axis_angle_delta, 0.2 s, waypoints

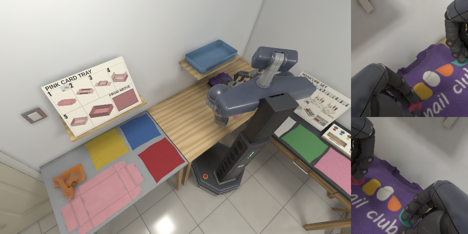R 527 -267 91, 16 27 -95, 81 52 28, 8, tips 15 35 124, 21 57 125, 4 58 125, -13 58 122, -28 60 110. L 486 -144 91, 28 -11 -95, -96 -8 -28, 9, tips 16 -34 124, 21 -58 125, 4 -58 125, -13 -57 122, -28 -60 109. Base. Camera -489 648 1225, 55 -18 -81, -28 -96 2

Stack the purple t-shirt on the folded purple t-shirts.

right position: 0.7 0.3 -1.2; rotation: -0.06 0.59 -0.81 0.5; gripper: 0.5; thumb: 0.0 0.2 0.0; index: 0.0 -0.1 -0.1; middle: 0.0 -0.2 -0.1; ring: 0.0 -0.3 0.0; little: 0.0 -0.3 0.0
left position: 0.8 0.3 -1.2; rotation: -0.70 -0.57 0.43 0.1; gripper: 0.4; thumb: 0.0 -0.6 -0.1; index: -0.1 0.3 -0.1; middle: 0.0 0.1 -0.1; ring: 0.0 0.0 0.0; little: 0.0 0.0 0.0
base: 0.0 0.0 0.0
